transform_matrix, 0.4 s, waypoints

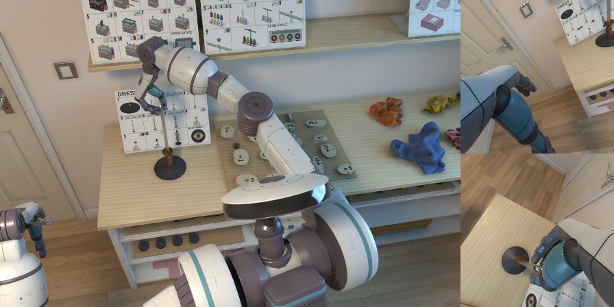R 885 104 1159, -14 -43 -89, 30 84 -46, 14, tips 21 40 153, 30 75 155, 6 75 154. L 503 597 1106, 0 0 -100, -100 0 0, 119, tips 22 14 152, 30 -130 154, 6 -130 154. Base. Camera -305 301 2150, 63 -27 -73, -38 -92 1
right matrix: -0.944 0.295 -0.145 0.885 0.329 0.840 -0.432 0.104 -0.006 -0.456 -0.890 1.159; gripper: 0.014; thumb: 0.021 0.040 0.153; index: 0.030 0.075 0.155; middle: 0.006 0.075 0.154
left matrix: -0.001 -1.000 0.001 0.503 -1.000 0.001 -0.003 0.597 0.003 -0.001 -1.000 1.106; gripper: 0.119; thumb: 0.022 0.014 0.152; index: 0.030 -0.130 0.154; middle: 0.006 -0.130 0.154
base: 0.000 0.000 0.000

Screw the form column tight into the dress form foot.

right matrix: -0.878 0.428 -0.213 0.886 0.478 0.781 -0.403 0.101 -0.006 -0.455 -0.890 1.159; gripper: 0.008; thumb: 0.021 0.039 0.153; index: 0.030 0.070 0.154; middle: 0.006 0.066 0.155
